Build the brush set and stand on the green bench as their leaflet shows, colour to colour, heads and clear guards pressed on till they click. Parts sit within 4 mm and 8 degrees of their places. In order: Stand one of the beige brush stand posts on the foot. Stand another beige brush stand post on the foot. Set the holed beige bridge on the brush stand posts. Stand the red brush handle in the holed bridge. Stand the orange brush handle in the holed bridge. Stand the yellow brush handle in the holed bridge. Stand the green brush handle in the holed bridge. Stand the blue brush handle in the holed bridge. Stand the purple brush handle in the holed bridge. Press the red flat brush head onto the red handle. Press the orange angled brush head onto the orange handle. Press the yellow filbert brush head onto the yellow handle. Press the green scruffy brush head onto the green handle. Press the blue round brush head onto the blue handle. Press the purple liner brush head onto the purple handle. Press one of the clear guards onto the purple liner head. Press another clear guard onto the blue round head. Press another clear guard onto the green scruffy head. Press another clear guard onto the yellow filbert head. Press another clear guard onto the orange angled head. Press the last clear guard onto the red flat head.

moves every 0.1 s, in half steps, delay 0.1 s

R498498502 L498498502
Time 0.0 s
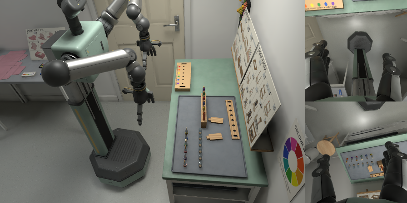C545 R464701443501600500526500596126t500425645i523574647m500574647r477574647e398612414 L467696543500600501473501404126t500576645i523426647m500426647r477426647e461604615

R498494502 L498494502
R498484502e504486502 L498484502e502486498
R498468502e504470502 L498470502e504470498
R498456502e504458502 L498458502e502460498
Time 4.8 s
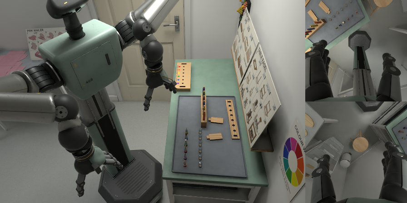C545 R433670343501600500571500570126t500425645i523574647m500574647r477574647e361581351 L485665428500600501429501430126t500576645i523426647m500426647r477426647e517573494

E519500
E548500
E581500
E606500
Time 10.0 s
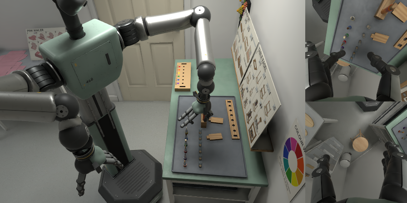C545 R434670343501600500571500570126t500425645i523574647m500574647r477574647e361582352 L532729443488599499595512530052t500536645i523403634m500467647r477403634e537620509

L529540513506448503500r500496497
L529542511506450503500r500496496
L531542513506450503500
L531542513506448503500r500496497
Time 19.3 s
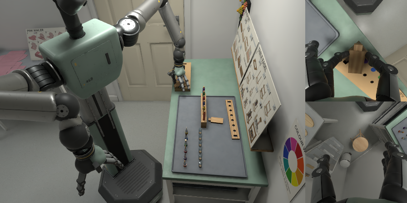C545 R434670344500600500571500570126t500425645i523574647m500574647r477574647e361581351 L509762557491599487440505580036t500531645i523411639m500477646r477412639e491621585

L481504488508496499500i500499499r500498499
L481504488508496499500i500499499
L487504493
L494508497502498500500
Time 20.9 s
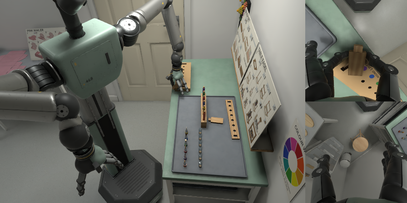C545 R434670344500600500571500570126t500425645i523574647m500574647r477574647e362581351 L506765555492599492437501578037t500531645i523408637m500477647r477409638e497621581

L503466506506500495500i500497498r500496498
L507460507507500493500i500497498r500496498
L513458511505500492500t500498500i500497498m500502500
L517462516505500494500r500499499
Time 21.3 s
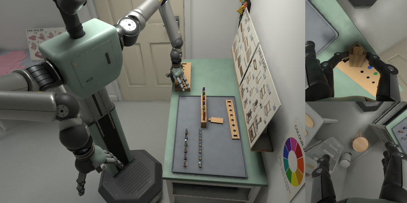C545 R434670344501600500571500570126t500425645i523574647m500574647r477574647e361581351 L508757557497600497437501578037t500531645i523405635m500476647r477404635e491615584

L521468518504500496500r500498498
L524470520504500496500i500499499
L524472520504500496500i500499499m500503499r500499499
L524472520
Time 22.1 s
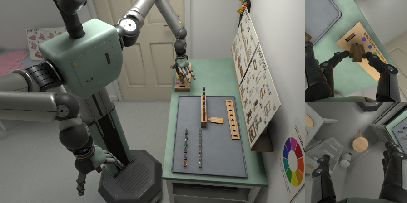C545 R434670344500600500571500570126t500425645i523574647m500574647r477574647e362581351 L518746564500600500437500578037t500531645i523403634m500476647r477403634e485610586

L498498500
hold
L498498502500502500500t500497499i500499499m500505499r500499500
L497498508502510500500t500495499i500502502m500507498r500503502
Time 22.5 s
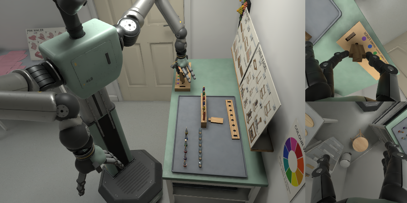C545 R434670344500600500571500570126t500425645i523574647m500574647r477574647e362581351 L518746564499600500438500578037t500531645i523403634m500476647r477402633e485610586

L499498516504520502500i500505504r500505504
L502496528505536506500i500506505m500507498r500505504
L504496541509552511500r500506504
L504498547511560513500t500495499m500508498r500504502
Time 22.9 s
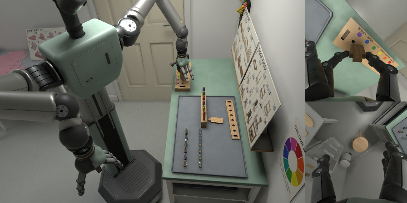C545 R434670344501600500571500570126t500425645i523574647m500574647r477574647e362581351 L518746570495600505461494592036t500531645i523407637m500477646r477408638e488609584

L504498549511562513500t500494499i500500499m500509498r500503502
L502498550511562511500t500493498i500501500m500511497r500506503e519500490
L502498550511562511500t500492498i500503502m500512496r500507504e513502493
L502498548511564513500t500491498i500507504m500513496r500507504
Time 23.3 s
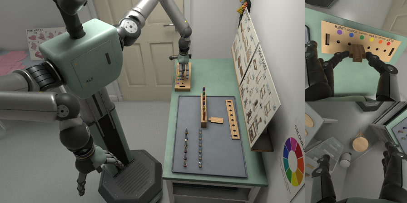C545 R434670344500600500571500570126t500425645i523574647m500574647r477574647e361582351 L520746582491598516508485598035t500530645i523409638m500477646r477415641e492608582

L502498548511564513500t500490498m500515495r500507503
L504498549511562511500i500505503
L504498549511562511500i500505503r500504502
L502498548511564511500i500505502
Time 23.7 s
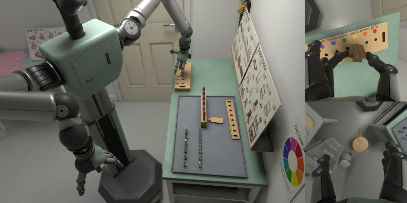C545 R434670344501600500571500570126t500425645i523574647m500574647r477574647e361582352 L521746593493596528554480582035t500530645i523416643m500477646r477422644e496608579

L502498550511564511500
L502498550511562511500
L502498550511562513500i500502501
L502498550511562513500e502498498
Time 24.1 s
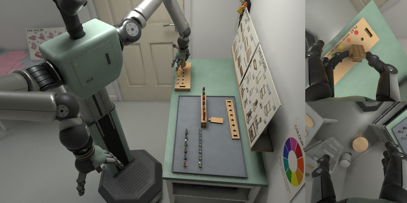C545 R434670344501600500571500570126t500425645i523574647m500574647r477574647e361582351 L522746604500593537587482545035t500530645i523421644m500477646r477422645e499607577

L502500550511564511500
L500500548509562511500
L498502544509558511500
L499502534507544507500
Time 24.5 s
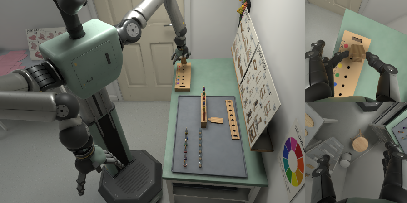C545 R434670344501600500571500570126t500425645i523574647m500574647r477574647e361582351 L523747615510590542599489500035t500530645i523422645m500477646r477422645e500607576

L500504522506528505500
L499502510502512502500t500492498m500512496
L498500504500504500500t500495499m500508498
Lt500496499i500497498m500506498r500497498
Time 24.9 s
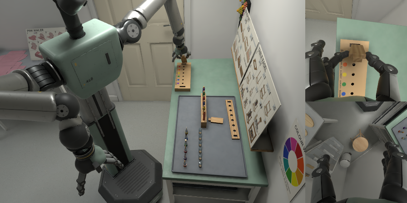C545 R434670344500600500571500570126t500425645i523574647m500574647r477574647e361582351 L524748618514590542599491486035t500530645i523422645m500477646r477422645e501608576

Li500495497r500494497
Li500494497r500494497
L496506502504498498500i500495498r500495498
L494514503506496499500
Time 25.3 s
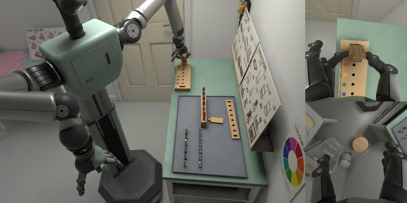C545 R434670344501600500571500570126t500425645i523574647m500574647r477574647e361582351 L524748618514589543599491487036t500530645i523416642m500477646r477416642e502609576

L494516503
L496512504504498500500i500499499r500499499
L494508501500500500500
L494502499494500501500
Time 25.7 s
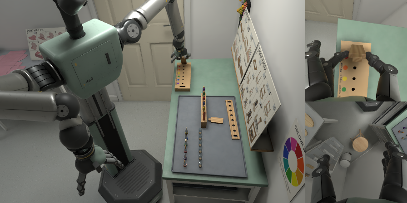C545 R434670344500600500571500570126t500425645i523574647m500574647r477574647e361582351 L523752619513588545599491488036t500530645i523415641m500477646r477415641e503612575

L494496501490500501500
L494496501488500501500
L495498506486500505500
L499498508485500507500
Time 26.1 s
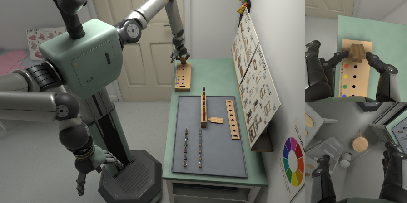C545 R434670344501600500571500570126t500425645i523574647m500574647r477574647e361582351 L522752619511592537599493489036t500530645i523414641m500477646r477414641e503611576

L501498508485502507500
L501498510485502509500
L501498510483502509500
L501496510483500509500
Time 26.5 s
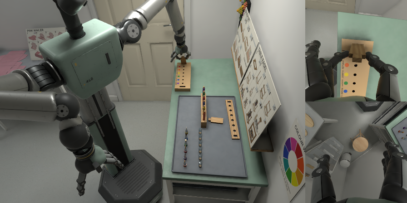C545 R434670344500600500571500570126t500425645i523574647m500574647r477574647e361582351 L523752621506597526599497488036t500530645i523414641m500477646r477414641e503612576

L503498510483500509500
L503498510485502507500
L501498508488502505500
L499500508490500503500
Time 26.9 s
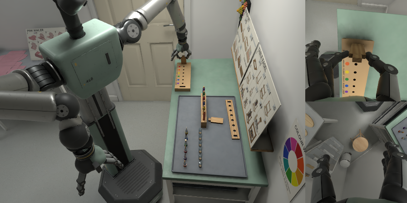C545 R434670344500600500571500570126t500425645i523574647m500574647r477574647e361582351 L524752623500599515599502488036t500530645i523414641m500477646r477414641e504615576

L499502510490500503500
L499502510492500501500
L499506506496500500500
L498508504
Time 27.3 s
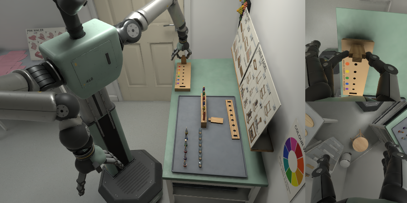C545 R434670344501600500571500570126t500425645i523574647m500574647r477574647e361582351 L525753624499600509599502488036t500530645i523414641m500477646r477414641e505618576

L498510502502500500500
L498508500504500500500
L498504500
hold
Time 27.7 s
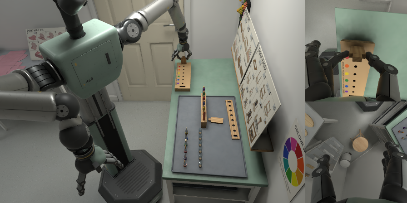C545 R434670344501600500571500570126t500425645i523574647m500574647r477574647e361582351 L525755625499599511599503487036t500530645i523414641m500477646r477414641e505620575

hold
Lt500498500m500503500
L496498500t500499500m500500501
L496496500t500501500m500499500
hold
L498496500t500501500m500499499
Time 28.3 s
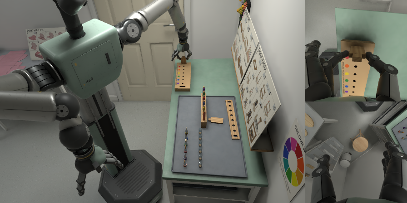C545 R434670344500600500571500570126t500425645i523574647m500574647r477574647e361582351 L525755625499599511599503488038t500531645i523414641m500475647r477414641e505620575

L498492500t500502500
L498478500t500505500i500499499m500495500r500499499
L498462496t500506500i500491495m500492500r500491495
L501448484500504500500i500490494r500488492e479448506
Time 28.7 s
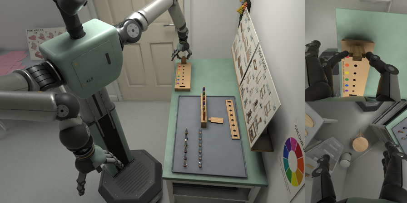C545 R434670344500600500571500570126t500425645i523574647m500574647r477574647e361582351 L525752625499599511599503488044t500534645i523414640m500473646r477413640e504615576

L511446467500510500500t500502500i500490493m500495500r500489492
L523468440498520502500i500492493
L536494415498528504500t500499500i500493495
L541512403498532504500i500495496
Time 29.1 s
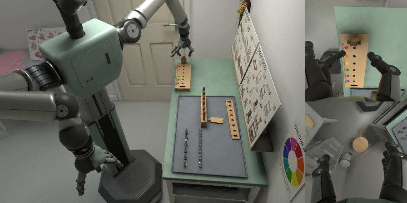C545 R433670344501600499571500570126t500425645i523574647m500574647r477574647e361582351 L529743614499599510597503476053t500537645i523401632m500467646r477404635e502606574

L543514401498532504500
L541514401498534504500
L539512399496534504500
L535510397496534504500e512518495
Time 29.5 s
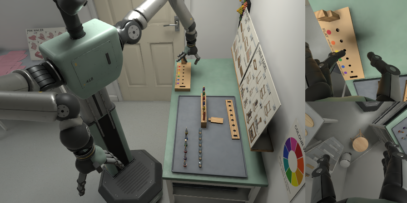C545 R434670344500600500571500570126t500425645i523574647m500574647r477574647e361581351 L539747592499600509588505452052t500536645i523398629m500466646r477404635e506607572

L533508396498534502500
L535504395498534502500
L533504395498534504500
L529502394498536504500
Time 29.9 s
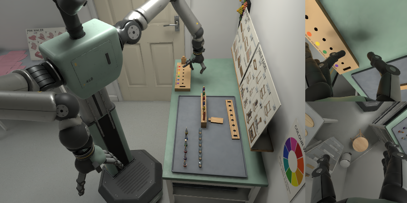C545 R434670344501600499571500570126t500425645i523574647m500574647r477574647e361581351 L547748569498600507572506431052t500536645i523398629m500466646r477404635e509612570

L525498394498536504500
L523494396498536504500
L521492393498536504500
L519486393498536504500
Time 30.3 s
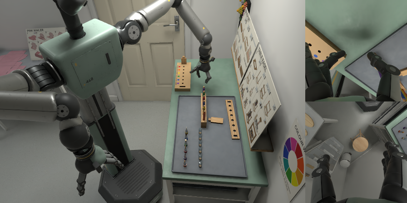C545 R434670344500600500571500570126t500425645i523574647m500574647r477574647e361581351 L553748546497600506550506414052t500536645i523398629m500466646r477404635e513621568

L515480395496536504500
L513462403496534504500
L508452412498530504500
L506474414500528504500
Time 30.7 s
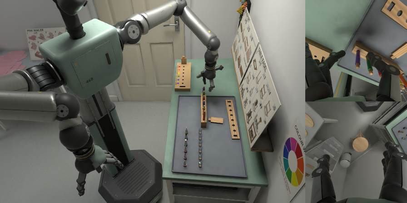C545 R434670344500600500571500570126t500425645i523574647m500574647r477574647e361581352 L557742523496600504525505403052t500536645i523398629m500466646r477404635e517631564

L504504412498530504500
L504512404498532504500
L505512402498534504500e532570431
L502536408498532504500e533552425
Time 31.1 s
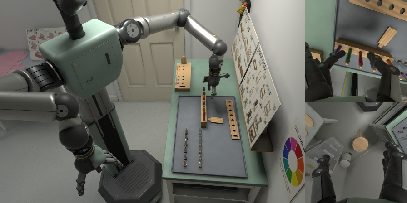C545 R434670344501600499571500570126t500425645i523574647m500574647r477574647e361581352 L558742503493600504501504400052t500536645i523398629m500466646r477404635e523647553

L499562420498528502500e531540424
L498576428498526502500e523542426
L499574440498522500500e514546429
L498560458500514500500
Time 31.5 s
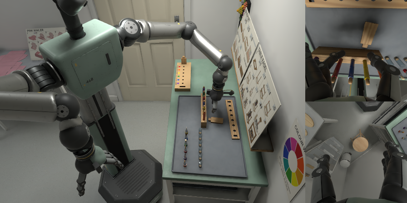C545 R434670343500600500571500570126t500425645i523574647m500574647r477574647e361581352 L559756485491600504479502402052t500536645i523398629m500466646r477404635e528656537

L496542478500508500500
L495520492
hold
hold
